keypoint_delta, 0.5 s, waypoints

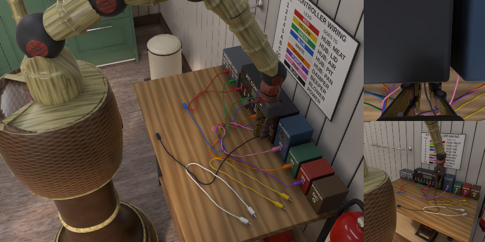R 270 1028 949, -2 100 -1, 31 0 -95, 12. Base. Camera 1088, -2 71 70, 100 3 0

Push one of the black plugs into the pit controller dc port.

R513500504502500488495500510 B500500500
